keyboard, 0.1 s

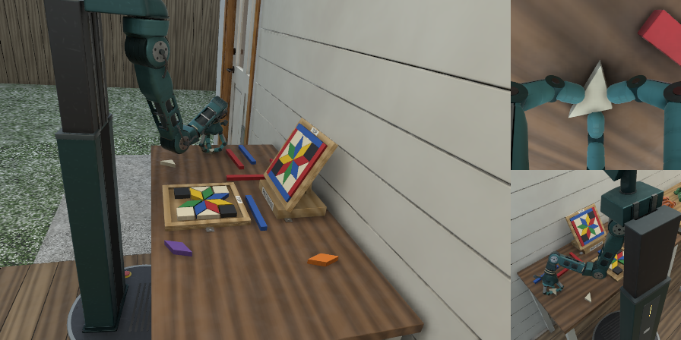R -149 601 1480, 0 100 0, 40 0 -92, 26, tips 0 -21 137, 19 11 138, -19 11 137. Base. Camera 1431, 4 42 91, 100 -9 0

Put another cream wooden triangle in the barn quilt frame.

> x15 thumb 0 2 0 index -4 -2 -2 middle 3 -1 -1
